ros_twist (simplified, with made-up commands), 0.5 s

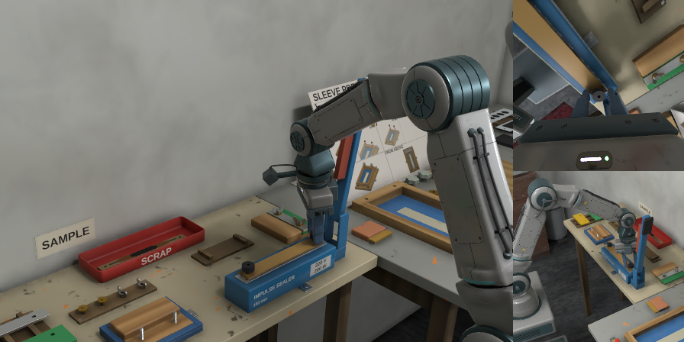R 551 -64 82, 2 -14 -99, 90 -43 8, 33. Camera -312 742 727, 73 -55 -40, -59 -81 3

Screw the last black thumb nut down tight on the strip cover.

twist: {linear: {x: 0.000, y: 0.001, z: 0.000}, angular: {x: -0.05, y: 0.27, z: 1.98}}
gripper: {position: 0.033}
